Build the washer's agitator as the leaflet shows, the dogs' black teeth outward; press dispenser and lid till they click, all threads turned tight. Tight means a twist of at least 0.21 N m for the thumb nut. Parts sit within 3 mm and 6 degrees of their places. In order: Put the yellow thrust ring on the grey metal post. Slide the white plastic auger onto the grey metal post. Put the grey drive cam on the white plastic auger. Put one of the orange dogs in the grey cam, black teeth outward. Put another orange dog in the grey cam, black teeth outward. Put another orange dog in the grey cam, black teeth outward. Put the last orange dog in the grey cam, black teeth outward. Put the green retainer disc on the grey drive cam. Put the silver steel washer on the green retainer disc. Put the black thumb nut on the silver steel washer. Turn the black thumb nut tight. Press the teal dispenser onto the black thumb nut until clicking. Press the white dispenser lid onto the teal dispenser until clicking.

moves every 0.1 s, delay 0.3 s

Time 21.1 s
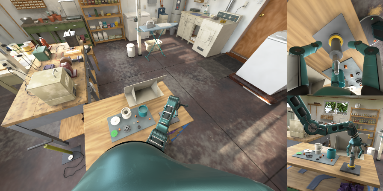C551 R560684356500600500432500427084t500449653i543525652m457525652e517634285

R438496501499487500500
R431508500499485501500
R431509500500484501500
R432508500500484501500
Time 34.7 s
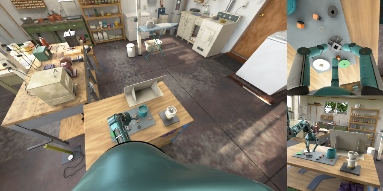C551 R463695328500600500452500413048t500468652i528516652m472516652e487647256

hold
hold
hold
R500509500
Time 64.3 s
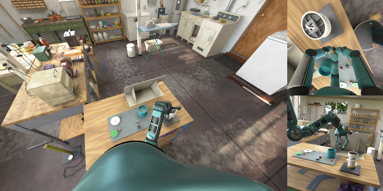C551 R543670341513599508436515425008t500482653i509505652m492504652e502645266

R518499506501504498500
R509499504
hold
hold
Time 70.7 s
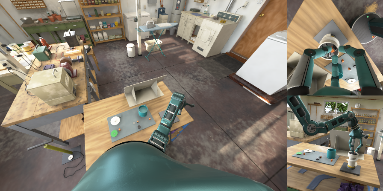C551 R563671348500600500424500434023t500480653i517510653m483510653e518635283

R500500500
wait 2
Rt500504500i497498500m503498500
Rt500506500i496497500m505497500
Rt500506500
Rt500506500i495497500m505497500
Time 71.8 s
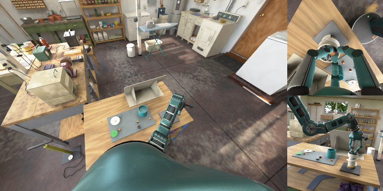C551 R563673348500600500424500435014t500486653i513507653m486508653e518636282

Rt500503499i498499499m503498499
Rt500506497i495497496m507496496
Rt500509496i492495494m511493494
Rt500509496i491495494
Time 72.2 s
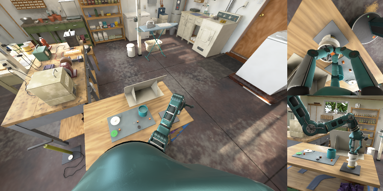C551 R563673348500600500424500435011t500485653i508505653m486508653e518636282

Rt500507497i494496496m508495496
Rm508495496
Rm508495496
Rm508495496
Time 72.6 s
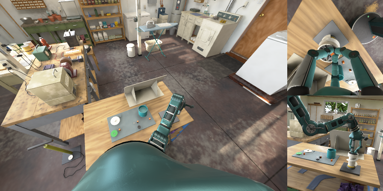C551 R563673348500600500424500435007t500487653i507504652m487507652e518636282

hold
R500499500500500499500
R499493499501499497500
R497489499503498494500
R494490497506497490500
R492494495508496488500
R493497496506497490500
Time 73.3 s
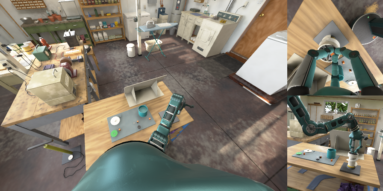C551 R563672348502600500425501434007t500487653i507504652m487507652e517636282

R496498498504498493500
hold
hold
Ri494497497m508494496
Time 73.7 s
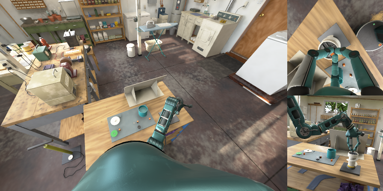C551 R561669347516598509429518432007t500487653i507504652m487507652e511641275

Rm508494496
Rm508494496
Rm508494496
Rm508494496
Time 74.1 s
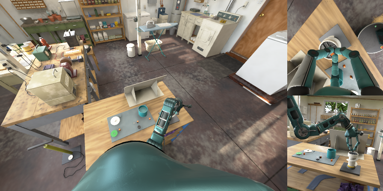C551 R561669347518598511430521432007t500487653i507504652m487507652e510641274

Rm508494496
Rm508494496
Rm508494496
R500501499m508494496
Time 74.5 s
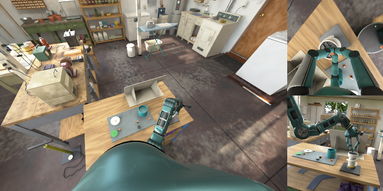C551 R561669347518598511430521432007t500487653i507504652m487507653e510641274

R500503499m508493496
R500506500500499500500m508493496
R500508501m508493496
R500508501m508493495
R500506501m508493495
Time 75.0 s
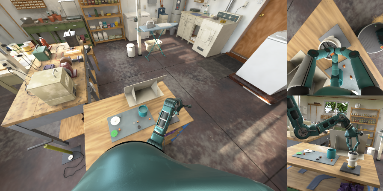C551 R561670347518598511430521432007t500487653i507504652m487507653e510642274

R500504502m508493495
R499504501i495496497m507493495
R499504501m507493495
R499503500t500508496m507493495
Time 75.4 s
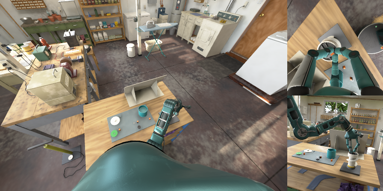C551 R561673347518598511431521431007t500487653i507504652m488507653e510642273

R499501500m507493495
R498500500m507493496
Rm508493496
R499501500499500503500m508493496
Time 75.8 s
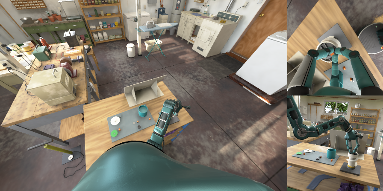C551 R561674348518598511431521431007t500487653i507504652m487507652e509642273

R501502500498500506500m508493495
R504503501498499509500t500507497m508493495
R505503501497498511500m508493495
R505503501497497511500m508493495
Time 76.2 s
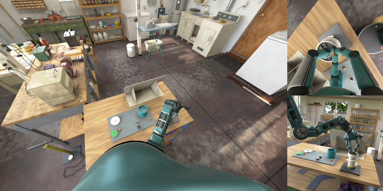C551 R560674347517598511430520431007t500487652i507504652m487507653e510642273

R505502501497496509500i495497497m508493495
R504501501498495505500m508493495
R503500501499495502500m507493495
Rm507493495
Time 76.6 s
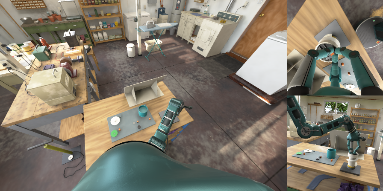C551 R561676348503600507430507429007t500487653i507504652m487507653e515639277

Rm507493495
Rm507493496
Rm507493496
Rt500508496m507493496
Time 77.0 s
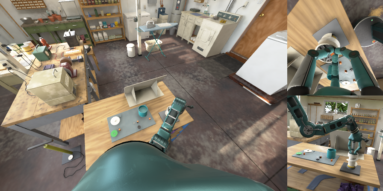C551 R562676348498600505435503424007t500487653i507504652m487507652e517638279

Ri496497498m508493496
Rt500506497i497498498m505495497
Rt500501499i499499499m502498499
Rt500499500i501500500m499500500
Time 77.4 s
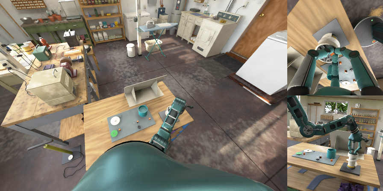C551 R563676348498600506434503425007t500487653i507504652m487507652e517638278

Rt500499500i501501500m499501500
Rt500498500i502501500m498501500
Rt500498500i502501500m498501500
Rt500496500i504502500m496502500
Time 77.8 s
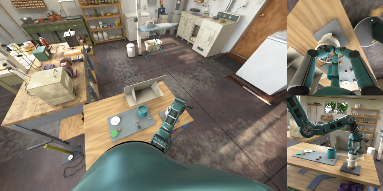C551 R563676348498600506434503425009t500486653i508504652m487508653e518638278

Rt500497500m496503500
Rt500499500m496503500
Rm496502500
R500498500
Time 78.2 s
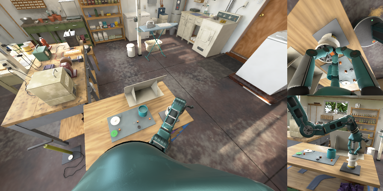C551 R563676348498600506434503425014t500483653i510506652m485509652e517638278

R500490500
R500482500
R500481500i503501500m501499500
R500486500i503502500m503498500
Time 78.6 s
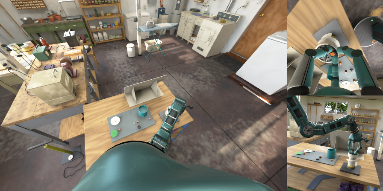C551 R563676348498600506434503425019t500482653i512507652m482511652e517638279

R500492500
Ri502501500
hold
hold
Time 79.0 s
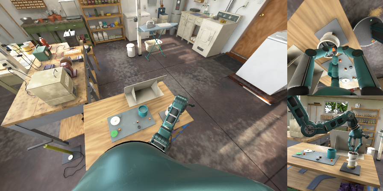C551 R563669348498600506434503425020t500482653i514508652m481511652e519637280

hold
R490502497500499500500t500498500i503501501m499501501
R479504492501497501500
R463506486501495502500m499501500
R452507482501493502500t500499500
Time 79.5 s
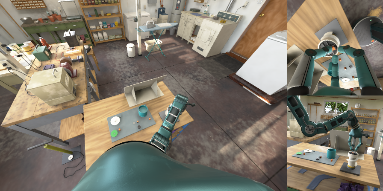C551 R562668348498600506434503425020t500482653i515509652m483510652e519637280

R442507478501490502500
R438507475500489502500
R436506474500487503500
R436506474500486503500
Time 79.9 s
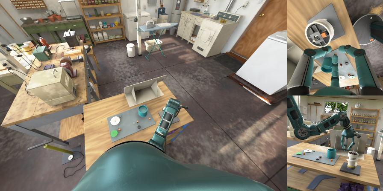C551 R546671342496600507440503420024t500480653i518510653m482510652e511642273

R436506475499484502500
R435507477499483501500
R434510481499481501500
R434514486499479501500
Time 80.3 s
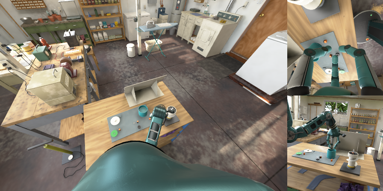C551 R520673332492599506456502410025t500479653i518510653m482510652e500647259

R434518492499477500500
R434522498499477499500
R435526503499477498500
R436528506500478497500
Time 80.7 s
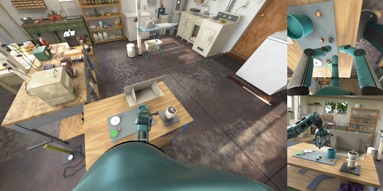C551 R494678324491600503483501402025t500479653i518510653m482510652e495648247

R438528507500479497500
R441527506501481497500
R449523504501484498500
R459518502501487499500
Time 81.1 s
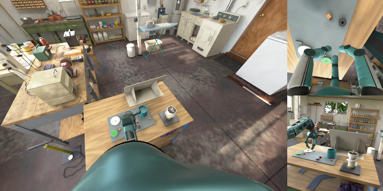C551 R468688325496600499514500401025t500479653i518510653m482510652e494648247

R471513501501491499500
R480508501501494500500
R489504500501497500500
hold
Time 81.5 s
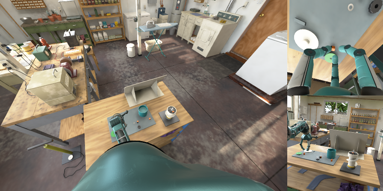C551 R449697326500600499535499406025t500479653i518510653m482510652e489648253

R499501500
hold
hold
hold
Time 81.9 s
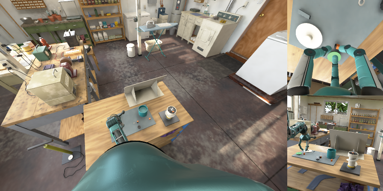C551 R445698326500600500538500408025t500479653i518510653m482510652e487647255

hold
R500507500500502500500t500499500m499500500
R500515500500503500500
R500519500500503500500
R500517500
R500511500
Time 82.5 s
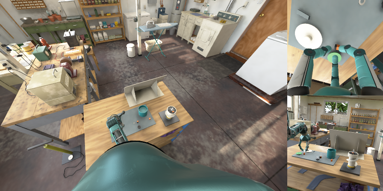C551 R445700326500600500537500407025t500479653i518510653m482510652e487647255

R500505500
hold
R500501500
hold
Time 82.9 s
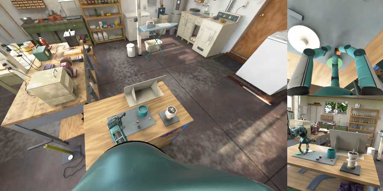C551 R445706326500600500535500406026t500479653i518510653m481511652e487647255

R500500500
Rt500504500i497498500m502499500
Rt500506500i495497500m504498500
Rt500506500
Rt500506499i495497499m504498500
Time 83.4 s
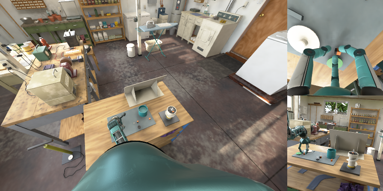C551 R445707326500600500535500406026t500479653i518510653m481511652e487647255

Rt500506500i495497500m504498500
Rt500505500i495497500m504497500
Rt500505500i500500499m500500499
Rt500505500i500500499m500500499
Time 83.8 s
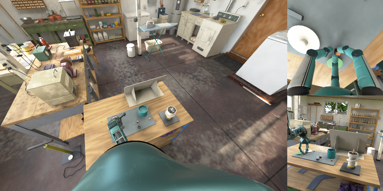C551 R445706326500600500535500406015t500485653i513508653m485509653e487647255

Rt500505500
Rt500502498i493496497m506497498
Rt500504496i489494495m511494495
Rt500502497i491495496m509495496
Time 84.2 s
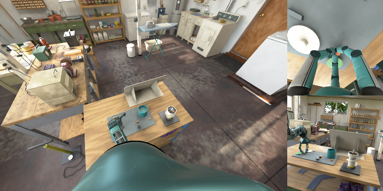C551 R445706326500600500535500406010t500491653i512507653m485509653e487647255

Rt500503498i492495496m509495496
hold
Ri491495496m510494496
Rm510494495
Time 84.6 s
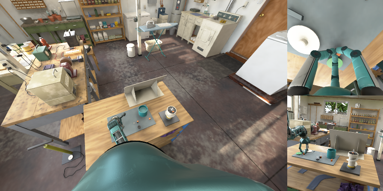C551 R445706326500600500535500406006t500494651i510506652m486508652e487647255

Ri491495495
R500498500i490495495
R500490500t500504498m510494494
R503480502500501500500i490494494m511493494
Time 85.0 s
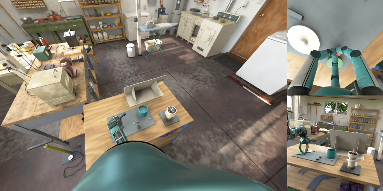C551 R445706326500600500535500406006t500494651i510506653m487508653e487647255

R514471510499506501500m511493494
R526467520499511501500i489494494m511493494
R539467527499516501500m511493494
R549469530499519502500t500504498i488493493m512492493
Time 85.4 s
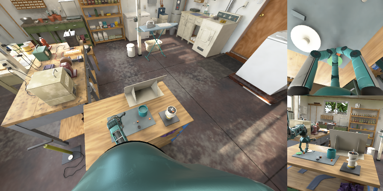C551 R445702327500600500535500406006t500494651i510506653m487508652e487647255

R555471530499521502500m512492493
R557472527499521502500m512492493
R558474523499522502500m512492493
R560475520499523502500m512492493
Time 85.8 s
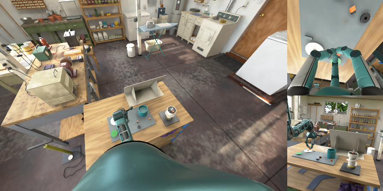C551 R459689336497600499515500401006t500494651i510506653m487508652e488647260

R562477518499524502500m512492493
R563478516500524502500m512492493
R565481514500525502500m512492493
R565483512500526503500t500503499m512491493
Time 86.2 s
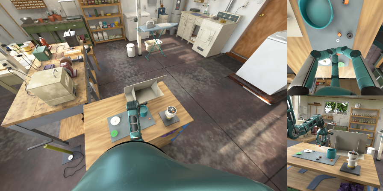C551 R483679346493600499484498401005t500494651i510506653m487508652e492645268

R566484510500527503500m512491493
R566486508500527503500i487493493m512491493
R567488507501527503500m512491493
R567490506501527502500m512491493
